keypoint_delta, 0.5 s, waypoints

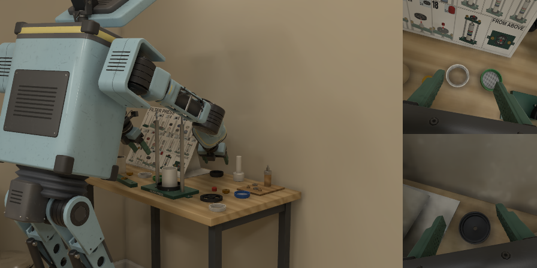R 66 503 2308, 21 66 72, 96 0 -28, 80. L -252 445 2253, 44 79 43, 70 0 -71, 78. Base. Camera 570, 0 16 99, 100 0 0

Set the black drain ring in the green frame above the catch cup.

R500500500501501499501501499 L501502582501499495505499498 B501500500
